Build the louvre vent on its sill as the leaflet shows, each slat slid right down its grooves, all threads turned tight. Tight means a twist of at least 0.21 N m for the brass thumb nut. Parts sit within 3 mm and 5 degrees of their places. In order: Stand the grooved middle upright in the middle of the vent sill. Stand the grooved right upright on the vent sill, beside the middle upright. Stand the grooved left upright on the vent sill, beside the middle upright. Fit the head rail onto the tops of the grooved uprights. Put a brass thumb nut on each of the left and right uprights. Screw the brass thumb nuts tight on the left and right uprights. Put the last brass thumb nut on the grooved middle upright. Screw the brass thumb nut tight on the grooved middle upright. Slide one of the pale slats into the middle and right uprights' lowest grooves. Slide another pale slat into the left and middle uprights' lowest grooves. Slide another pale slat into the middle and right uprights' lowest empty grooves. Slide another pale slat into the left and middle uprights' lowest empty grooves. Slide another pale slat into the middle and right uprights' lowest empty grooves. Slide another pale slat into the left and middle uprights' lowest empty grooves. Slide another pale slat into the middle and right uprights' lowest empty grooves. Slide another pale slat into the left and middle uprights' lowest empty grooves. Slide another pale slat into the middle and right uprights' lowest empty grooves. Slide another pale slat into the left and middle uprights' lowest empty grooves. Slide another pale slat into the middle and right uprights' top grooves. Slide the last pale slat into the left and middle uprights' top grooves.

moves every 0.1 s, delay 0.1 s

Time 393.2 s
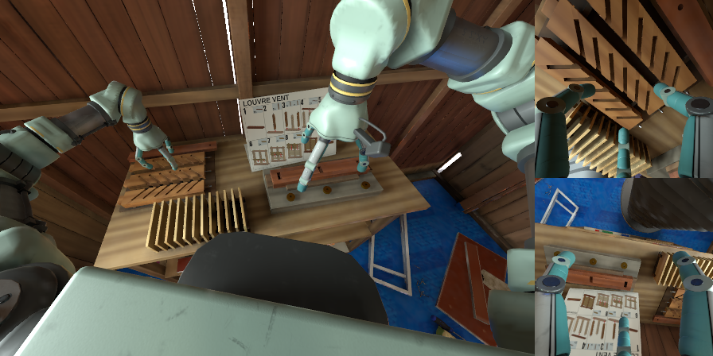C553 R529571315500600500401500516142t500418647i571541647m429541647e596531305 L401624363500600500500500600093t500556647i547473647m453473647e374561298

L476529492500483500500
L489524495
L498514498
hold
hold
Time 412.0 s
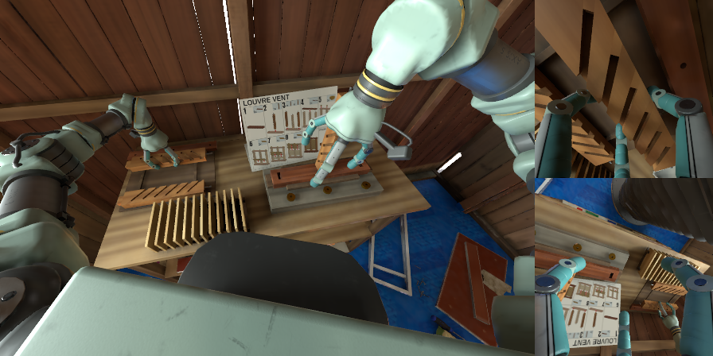C553 R531571317476597504403477491114t500434647i556532647m444532647e608541299 L394637377499600500479500598071t500545649i535475648m465475648e384567307

R505501502515476524500t500503501i489494500m511494500 L553468469
R505502502517477524500t500499500i498499500m502499500 L553468469
R506501502519479524500t500504500i494496500m506496500 L554467470
R506501501521480523500t500502499i504502499m496502499 L553467470499501498500
R506501501522482523500 L554467470499501496500
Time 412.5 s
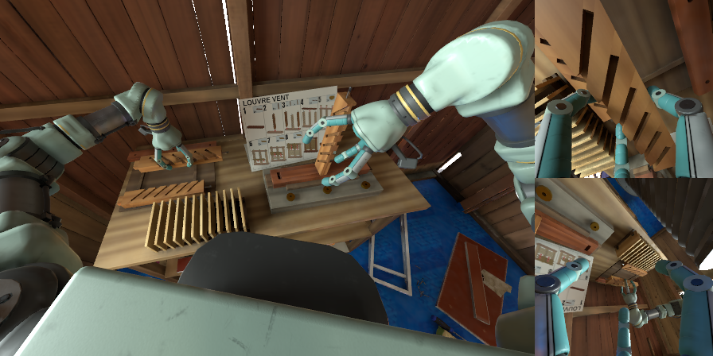C553 R531572319440580509428452451102t500438647i550529647m450529647e621561287 L417623364499600500479500598071t500545649i535475648m465475648e380563304

R505502501524483523500t500499500 L553468470498503489500
R505503502525484523500i502501500 L553468470497504482500
R505503502526486522500 L552470471496506475500
R504503502527488522500 L552471473496506470500
R504502502528490522500 L551474475497507467500
